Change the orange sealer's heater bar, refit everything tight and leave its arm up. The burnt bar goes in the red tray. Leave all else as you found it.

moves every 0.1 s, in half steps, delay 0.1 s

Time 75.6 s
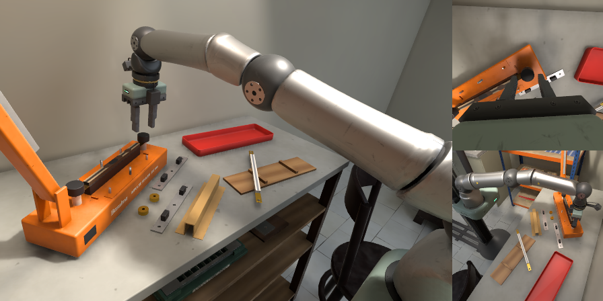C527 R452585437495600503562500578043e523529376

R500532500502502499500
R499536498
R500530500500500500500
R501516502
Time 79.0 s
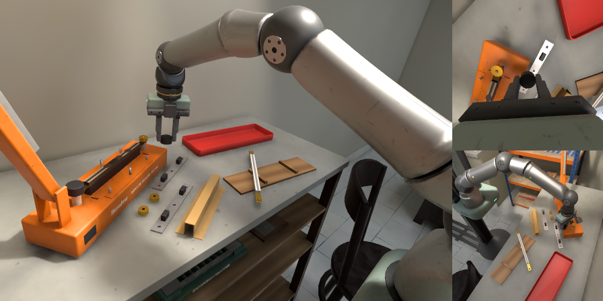C527 R468592435497600502596502528032e527509368

R580560501496572498500
R573562501498568497500
R553556500499554498500
R532546500499538498500
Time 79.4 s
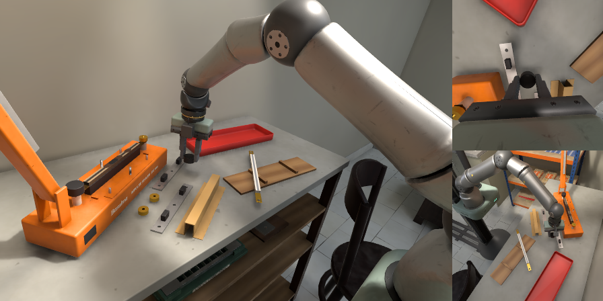C527 R487607436500600501595500469032e528506366

R513538501499518498500
R503532501
R501518502500500500500
R500504500500500500512
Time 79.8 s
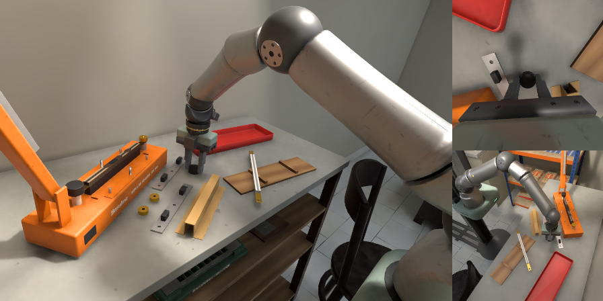C527 R490615436500600500591500457032e526509367

hold
hold
hold
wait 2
R500484500500502500500
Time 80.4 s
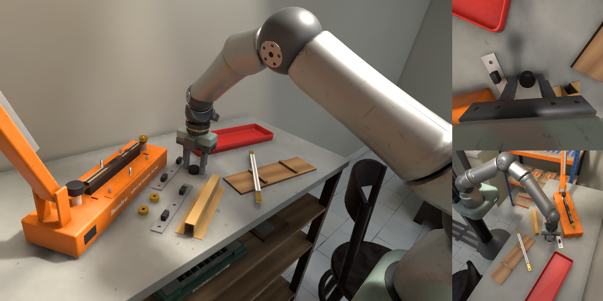C527 R490615436501600500591499457044e526510367

R496464501500510500500
R476452500501534502500
R453446498501562502486
R431442498501580502500
